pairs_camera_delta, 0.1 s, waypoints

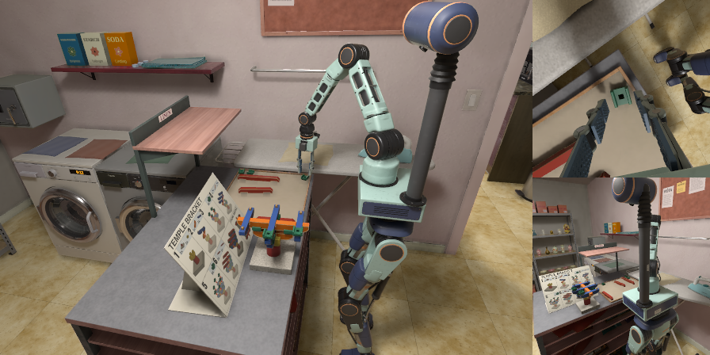R 201 -39 1620, 2 87 50, 86 24 -45, 46. Base. Camera 844, -3 -87 -50

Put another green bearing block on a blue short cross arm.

position x=+0 y=+7 z=+4 rotation rx=+0.1 ry=+0.0 rz=+0.1 | base forward=+0 left=+0 turn_left=+0.1
